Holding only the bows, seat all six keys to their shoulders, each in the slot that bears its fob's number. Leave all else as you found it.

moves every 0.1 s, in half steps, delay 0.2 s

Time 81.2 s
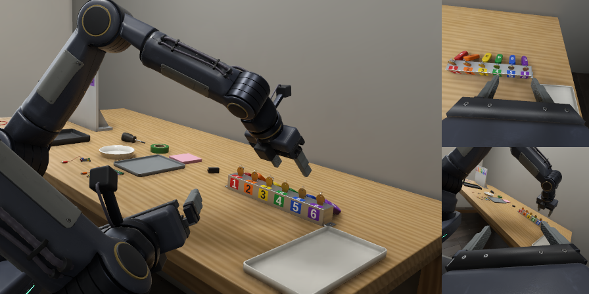C514 R487564407510507599590457494110e423506346 L547568491551571548568500427070e445498487

L478484499
L490492499
L496498501
hold
hold
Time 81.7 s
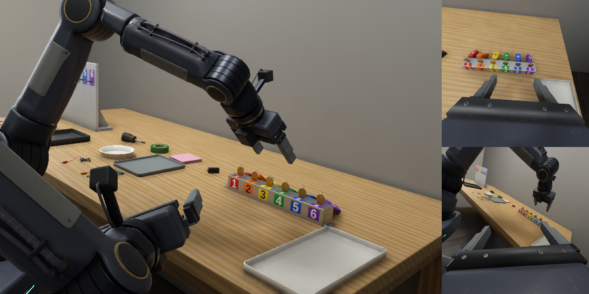C514 R487564407510507599590457494110e423506346 L540563490551572548568500427080e440496489

hold
L498498500
hold
hold
hold
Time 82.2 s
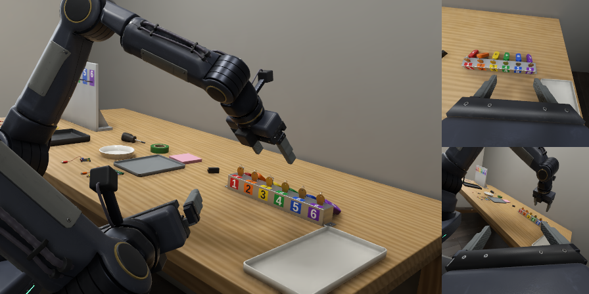C514 R487564407510507599590457494110e423506346 L540563490551572548568500427080e440496489

hold
hold
hold
hold
hold
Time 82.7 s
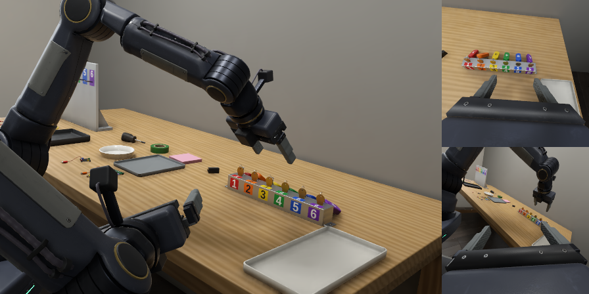C514 R487564407510507599590457494110e423506346 L540563490551572548568500427080e440496489

hold
hold
hold
hold
hold
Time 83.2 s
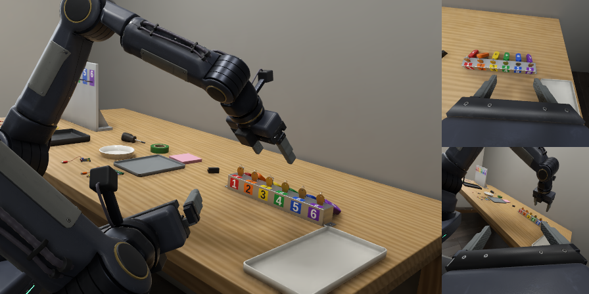C514 R487564407510507599590457494110e423506346 L540563490551572548568500427080e440496489

done
